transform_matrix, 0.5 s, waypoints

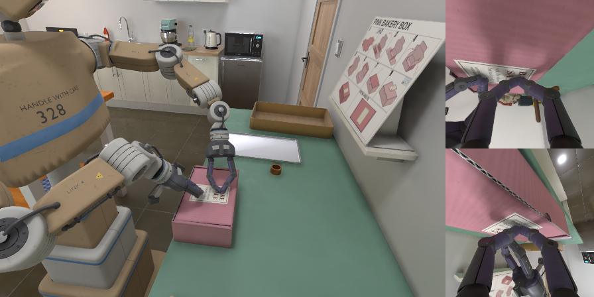R 468 -37 93, 49 47 -73, -70 72 0, 0, tips 0 -6 146, 0 5 146. L 539 -20 95, 14 -60 -79, 97 23 0, 0, tips 0 4 145, 0 -7 146. Base. Camera 595 -571 573, -9 85 -52, 99 12 2
right matrix: -0.527 -0.695 0.489 0.468 -0.511 0.719 0.471 -0.037 -0.679 -0.002 -0.734 0.093; gripper: 0.000; thumb: 0.000 -0.006 0.146; index: 0.000 0.005 0.146
left matrix: -0.182 0.973 0.143 0.539 0.764 0.231 -0.602 -0.020 -0.618 0.000 -0.786 0.095; gripper: 0.000; thumb: 0.000 0.004 0.145; index: 0.000 -0.007 0.146
base: 0.000 0.000 0.000

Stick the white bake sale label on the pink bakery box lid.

right matrix: -0.531 -0.697 0.483 0.456 -0.513 0.717 0.471 -0.035 -0.675 0.002 -0.738 0.106; thumb: 0.000 -0.005 0.145; index: 0.000 0.002 0.145
left matrix: -0.185 0.972 0.147 0.544 0.768 0.236 -0.595 -0.020 -0.613 0.003 -0.790 0.106; thumb: 0.000 -0.005 0.140; index: 0.000 0.011 0.138
